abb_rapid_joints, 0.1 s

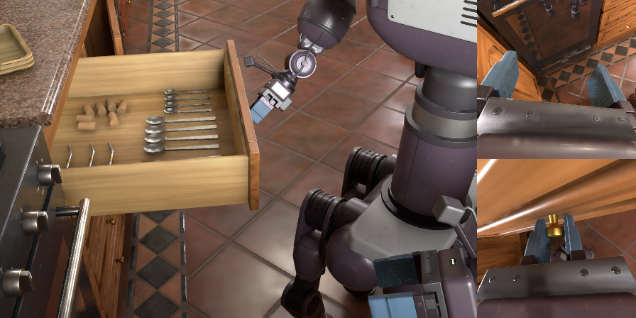R joints -58 23 -1 116 -111 -13 1, 101 -436 687, 75 -27 -61, -61 -63 -48, 22. L joints 14 19 -8 121 63 -59 114, 538 105 861, 45 -82 -35, -87 -31 -39, 94. Torso joints 183. Camera 968 228 1385, -61 -51 -61, -63 78 -1
T_ROB_R: MoveAbsJ [-57.7,23.4,-1.1,116.0,-110.5,-13.4,1.2], vmax, fine, tool0;
T_ROB_R: g_MoveTo 21.5;
T_ROB_L: MoveAbsJ [14.4,19.2,-7.9,120.9,63.4,-59.0,113.5], vmax, fine, tool0;
T_ROB_L: g_MoveTo 94.0;
Set_torso [183.2];

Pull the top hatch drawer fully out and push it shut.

T_ROB_R: MoveAbsJ [-57.2,22.9,-0.4,115.9,-109.8,-11.6,0.6], vmax, fine, tool0;
T_ROB_R: g_MoveTo 0.3;
T_ROB_L: MoveAbsJ [14.5,19.2,-7.9,121.0,63.4,-59.1,113.6], vmax, fine, tool0;
